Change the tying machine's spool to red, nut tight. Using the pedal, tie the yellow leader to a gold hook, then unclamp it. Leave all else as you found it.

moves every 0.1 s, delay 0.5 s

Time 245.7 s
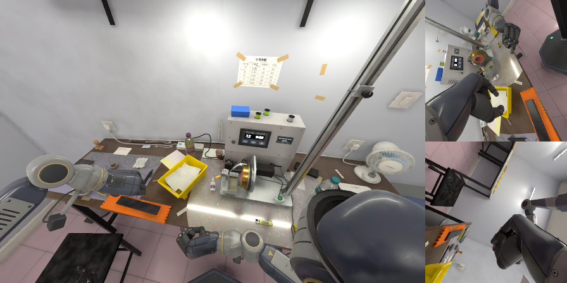C541 R475641293429521568430494429000t521544580i517548624m506543575r490540566l478539559e590615231 L433616313487594533401489492012t515473624i515434625m506456574r490460566l479461560e379582236 E477541

B522506539
B528508549
B533510558
B536511564
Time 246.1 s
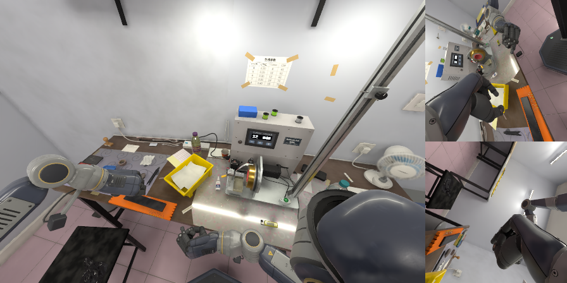C541 R474641293429521568430493429000t521544580i517548624m506543575r490540566l478539559e587615230 L432616313486593533401488492012t515473624i515434625m506456574r490460566l479461560e377582234 E477541

B539511569
B541512574
B543513577
B543513577
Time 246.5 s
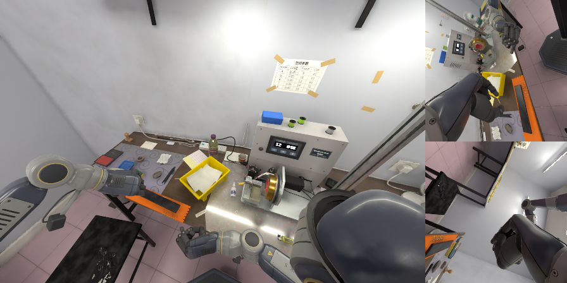C541 R474641293429521568430493429000t521544580i517548624m506543575r490540566l478539559e589616228 L432616313486593533401488492012t515473624i515434625m506456574r490460566l479461560e379582235 E477541

B543513577
B542513575
B540512571
B536511565
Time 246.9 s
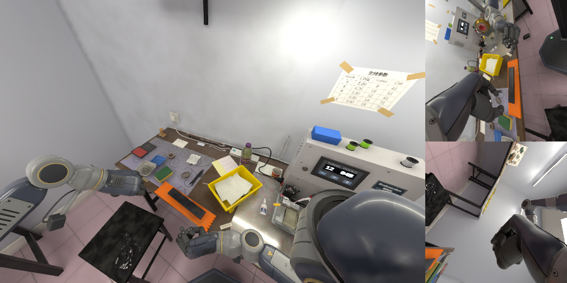C541 R474641293429521568430493429000t521544580i517548624m506543575r490540566l478539559e589616227 L432616313486594533401488492012t515473624i515434625m506456574r490460566l479461560e379582235 E477541

B532510558
B528508550
L501499498 B524506541
B518504532
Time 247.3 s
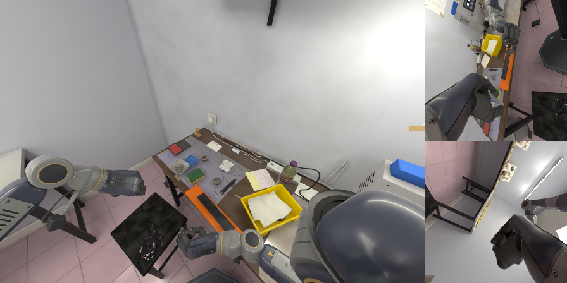C541 R474641292429521568430493429000t521544580i517548624m506543575r490540566l478539559e590615227 L432616313486594533401488492012t515473624i515434625m506456574r490460566l479461560e379582234 E477541

B512503521
B505501510
hold
hold
